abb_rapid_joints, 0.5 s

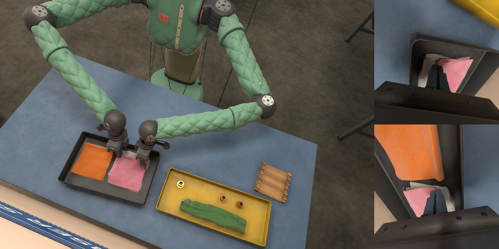R joints 104 20 -113 90 -94 60 155, 889 48 40, 33 10 -94, -93 -12 -34, 4. L joints 86 42 -88 100 71 -76 -25, 877 159 40, 35 -6 -94, 94 10 34, 3. Torso joints 547. Base. Camera 1150 373 1089, -45 -8 -89, -35 93 9
T_ROB_R: MoveAbsJ [104.0,19.9,-113.1,90.4,-94.3,59.7,155.1], vmax, fine, tool0;
T_ROB_R: g_MoveTo 3.8;
T_ROB_L: MoveAbsJ [86.2,41.6,-88.4,99.8,70.7,-76.0,-24.8], vmax, fine, tool0;
T_ROB_L: g_MoveTo 3.4;
Set_torso [547.4];
Set_base [0.0,0.0,0.0];

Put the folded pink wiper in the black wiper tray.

T_ROB_R: MoveAbsJ [104.1,19.9,-113.1,90.7,-94.6,59.7,155.4], vmax, fine, tool0;
T_ROB_R: g_MoveTo 0.0;
T_ROB_L: MoveAbsJ [86.1,41.6,-88.4,100.0,70.6,-76.0,-24.7], vmax, fine, tool0;
T_ROB_L: g_MoveTo 0.0;
